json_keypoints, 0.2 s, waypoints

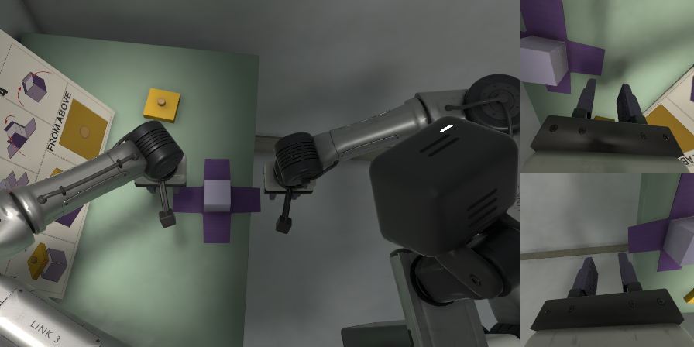R 407 27 847, 0 0 -100, 13 99 0, 36. L 450 268 858, 0 0 -100, 14 99 0, 36. Base. Camera 143 210 1740, 32 -15 -94, -16 -98 10
{"right": {"points": [407.2, 26.5, 966.7, 403.4, -0.9, 846.7, 410.7, 54.2, 846.7]}, "left": {"points": [450.3, 267.2, 977.6, 453.9, 295.3, 857.6, 446.2, 239.8, 857.5]}, "base": [0.0, 0.0, 0.000]}

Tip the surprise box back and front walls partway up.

{"right": {"points": [408.2, 29.5, 953.7, 404.5, 2.0, 833.7, 411.7, 57.2, 833.7]}, "left": {"points": [441.6, 288.0, 954.6, 444.9, 316.3, 834.7, 437.3, 260.8, 834.4]}}
